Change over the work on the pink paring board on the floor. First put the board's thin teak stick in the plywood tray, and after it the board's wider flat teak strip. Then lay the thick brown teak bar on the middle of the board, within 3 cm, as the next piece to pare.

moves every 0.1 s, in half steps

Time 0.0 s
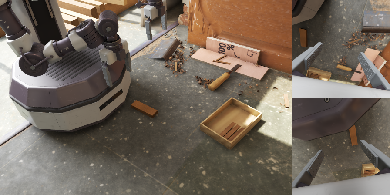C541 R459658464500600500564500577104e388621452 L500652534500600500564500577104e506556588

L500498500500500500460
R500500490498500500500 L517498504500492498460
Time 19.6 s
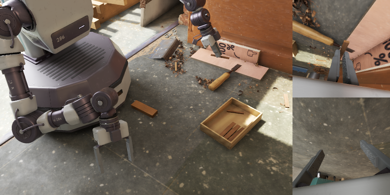C541 R457691381504588452582524552104e383662408 L579695532543587475550500587009e507602589

L512498376500506500500
L510496376500506498500
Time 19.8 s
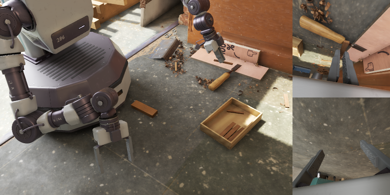C541 R456691381504588452582524552104e383662408 L580695519542587474552500585009e511607583

L507496377500506498500
L504498376500506500500
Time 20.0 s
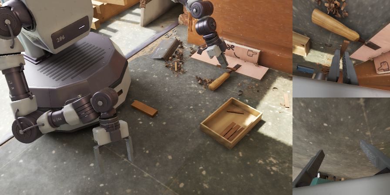C541 R456691381504588452582524552104e383662408 L581695510542586473553500585009e514611575

L500498375500506500500
L498498375500506500500
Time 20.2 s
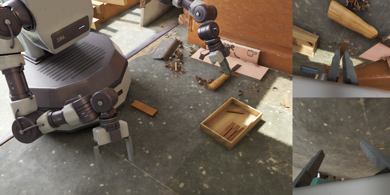C541 R456691381504588452582524552104e383662408 L581695495541587472556500583009e517615566

L492498377500506500500
L490498377
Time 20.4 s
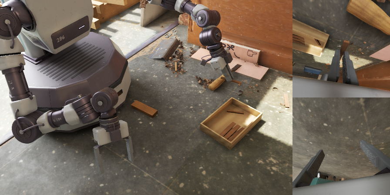C541 R456691381504588452582524552104e383662408 L580695485541587471557501582009e519618557

L488498378500504498500
L486500376500506498500e511510397
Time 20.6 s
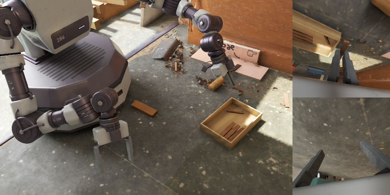C541 R456691381504588452582524552104e383662408 L579695470540587471558500581009e521620547

L489508379500506500500
L493514382500506500500
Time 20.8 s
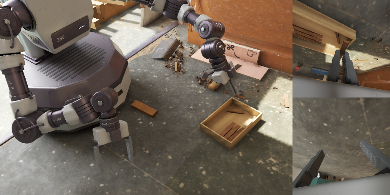C541 R457691381504588452582524552104e383662408 L578696458539587470560501580009e522620536

L496522402
L499522426
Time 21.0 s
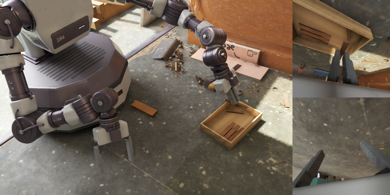C541 R457691381504588452582524552104e383662408 L577699449539587469561500579009e521622526

L501514459
hold
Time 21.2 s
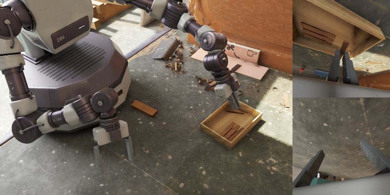C541 R457691381504588452582524552104e383662408 L578700445539587470561500579009e520622520

L500498500
hold
hold
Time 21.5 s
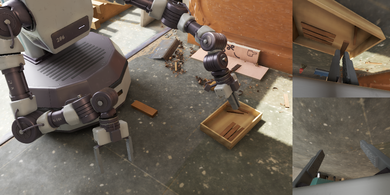C541 R457691381504588452582524552104e382662408 L578700445539587469561500579009e520622520

L500518502
L502540501500498500500
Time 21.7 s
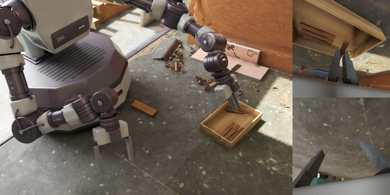C541 R456691381504588452582524552104e382662408 L578702445539587469561500579009e519623519

L502556501
L502554500
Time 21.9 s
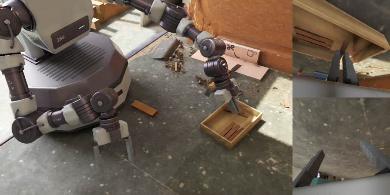C541 R456691381504588452582524552104e382662408 L578708445539587470560500580009e518625517

L500544500
L500530500
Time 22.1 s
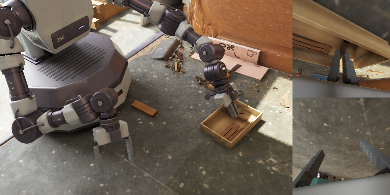C541 R456691381504588452582524552104e382662408 L578713445539587470560500580009e516627515

L500516500
L500508500500500500510
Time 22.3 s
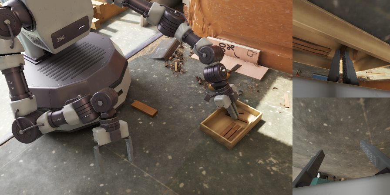C541 R457691381504588452582524552104e382662408 L578714445540587470560500580009e515628514

hold
hold
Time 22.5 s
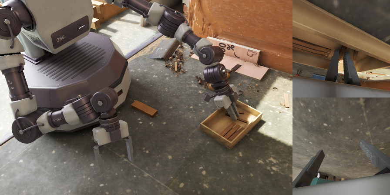C541 R457691381504588452582524552104e382662408 L578714445539587470560501580017e515628513

hold
hold
hold
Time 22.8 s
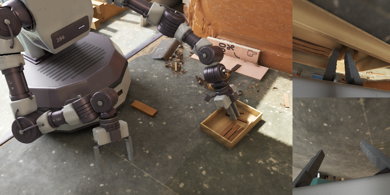C541 R456691381504588452582524552104e382662408 L578714445540587470560501580019e515628513

L499468502
L495438503
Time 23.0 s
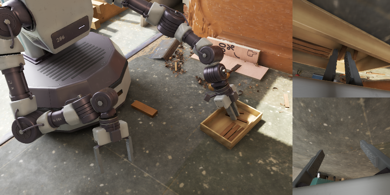C541 R456691381504588452582524552104e382662408 L578713445539587470560500580019e516628514

L479408505503500505500e529462534
L451408511509502512540e526458525
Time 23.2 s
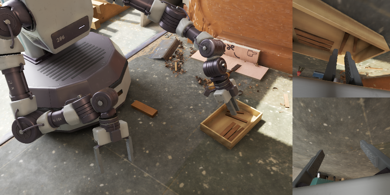C541 R457691381504588452582524552104e383662408 L577705446539587470560501580019e518625519

L417430521517502519540e517468512
L390466530520502524540e506486501
